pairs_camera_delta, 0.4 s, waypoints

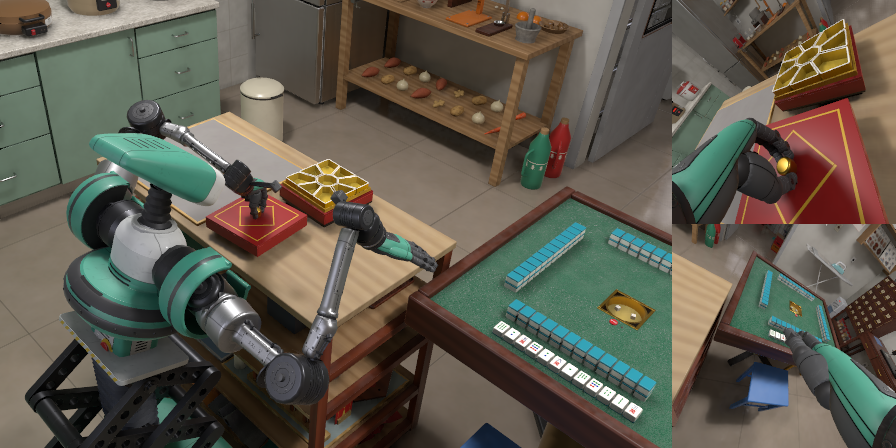R 110 110 1483, -6 81 59, 90 -21 38, 30, tips 55 104 74, 26 144 96, 4 154 102, -18 145 97, -40 124 85. L -223 -36 1941, -4 76 64, -25 62 -75, 17, tips 15 -30 124, 24 -61 126, 6 -63 125, -10 -40 59, -21 -40 54. Base. Camera 1194, 6 -81 -58

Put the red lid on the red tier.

R: position x=+0 y=+0 z=-1 grip=-1 thumb thumb_x=+0 thumb_y=+0 thumb_z=+0 little little_x=+0 little_y=+1 little_z=-1 | L: position x=+19 y=-66 z=-33 rotation rx=+0.0 ry=+0.5 rz=+0.2 grip=-16 thumb thumb_x=+3 thumb_y=-26 thumb_z=-10 index index_x=-2 index_y=+13 index_z=-5 middle middle_x=-1 middle_y=+13 middle_z=-6 ring ring_x=-1 ring_y=-1 ring_z=-3 little little_x=+0 little_y=-1 little_z=-2 | base forward=+0 left=+0 turn_left=+0.0
